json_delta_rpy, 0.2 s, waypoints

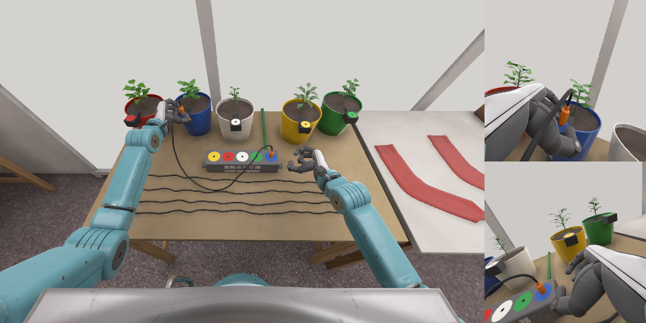R 507 -164 99, 46 74 -49, 84 -54 -1, 16, tips 17 25 106, 17 68 108, 6 43 74. L 685 210 153, 62 -61 -49, -77 -60 -23, 20, tips 17 -21 106, 17 -69 107, 6 -43 77. Base. Head 0 54. Camera 135 0 592, 59 0 -81, 0 -100 0

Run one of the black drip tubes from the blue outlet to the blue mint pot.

{"right": {"position": {"x": 0.0, "y": 0.0, "z": -0.1}, "grip": 0.17, "thumb": {"thumb_x": 0.2, "thumb_y": 0.0, "thumb_z": -0.1}, "index": {"index_x": 0.0, "index_y": -0.1, "index_z": 0.1}, "middle": {"middle_x": 0.0, "middle_y": 0.2, "middle_z": -0.2}}, "left": {"position": {"x": -11.3, "y": 13.7, "z": 6.0}, "rotation": {"roll": -2.0, "pitch": 2.0, "yaw": 0.0}, "thumb": {"thumb_x": -1.8, "thumb_y": -0.5, "thumb_z": -0.9}, "index": {"index_x": 0.4, "index_y": 0.8, "index_z": 0.6}, "middle": {"middle_x": -1.0, "middle_y": -1.0, "middle_z": -1.0}}, "base": {"forward": 0.1, "left": 0.0, "turn_left": 0.0}}
